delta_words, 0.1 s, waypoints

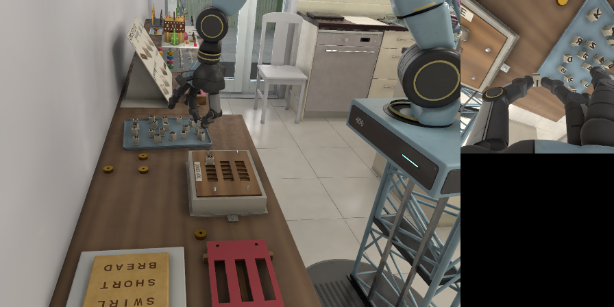R -57 437 991, -9 99 9, -68 -12 72, 12, tips 0 -19 176, 30 106 170, 0 17 177, -30 106 170. Base. Camera 545, 3 48 87, 100 -7 0

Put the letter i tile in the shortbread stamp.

R right 12 near 52 cw 9 close 12t500504499i500500500m500495498r500500500 B499500500
